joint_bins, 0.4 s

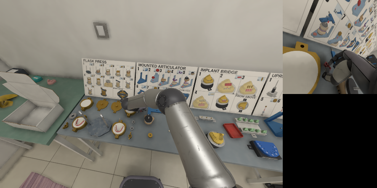R joints 106 -12 36 73 94 67 -46, 545 20 13, 2 -2 -100, 61 -79 3, 3, tips 15 26 90, 15 48 92, 5 37 59, -8 34 53. Torso joints 752. Base. Head 2 46. Camera 131 3 626, 69 3 -72, 4 -100 0

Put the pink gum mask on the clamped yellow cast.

136 131 132 134 131 131 125 1 128 128 128 128 128 128 128 128 128 128 129 127 128 128 128 128 128 128
